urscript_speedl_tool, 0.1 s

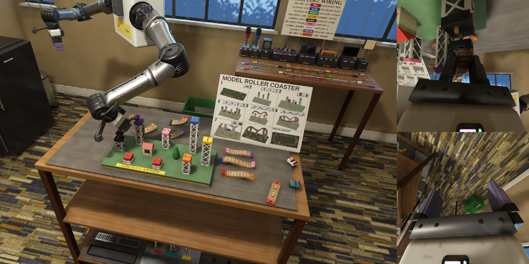R -815 574 1618, 0 100 0, -56 0 83, 94. L -273 650 931, 32 79 52, -78 -10 62, 31. Base. Camera 782, 4 58 81, 100 -6 0

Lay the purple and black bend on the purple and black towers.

speedl(in_tool([0.000, 0.000, 0.000, 0.00, 0.00, 0.00]), a=5) # right
rq_move(0) # right
speedl(in_tool([0.011, -0.008, 0.015, 0.00, 0.00, 0.00]), a=5) # left
rq_move(254) # left
set_base([0.000, 0.000, 0.00])
